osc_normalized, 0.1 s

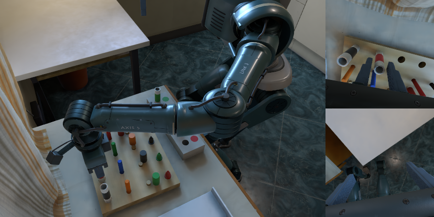R 372 -187 222, 0 0 -100, 0 -100 0, 110. L 517 471 90, 0 -1 -100, 36 -93 0, 32. Base. Camera 375 849 727, -6 -67 -74, -100 7 1

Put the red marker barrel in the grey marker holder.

[0.000, 0.000, 0.000, 0.000, 0.000, 0.000, -1.00, 0.000, 0.000, 0.000, 0.000, 0.000, 0.000, 0.42, 0.000, 0.000, 0.000]
